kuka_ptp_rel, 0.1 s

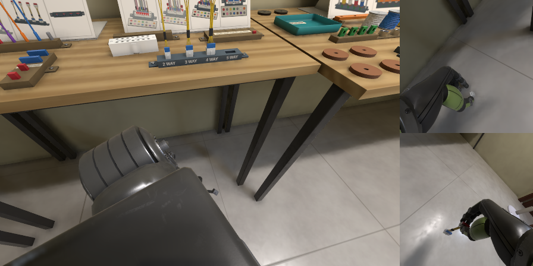R joints -13 48 -25 126 2 -70 63, 336 -279 336, -1 -1 -100, 97 -26 0, 3, tips 14 36 124, 23 55 125, 6 54 126, -10 43 56, -22 42 51. L joints 12 33 -80 48 -13 -45 144, 264 394 35, -1 0 -100, -57 -82 1, 14, tips 15 -27 124, 15 -67 125, 6 -44 74, -10 -40 66, -21 -39 60. Torso joints 15. Base. Head 57 49. Camera 61 66 982, 36 55 -75, 84 -54 0

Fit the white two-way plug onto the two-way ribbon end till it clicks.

R: GRIP(0.0)
L: GRIP(13.6)
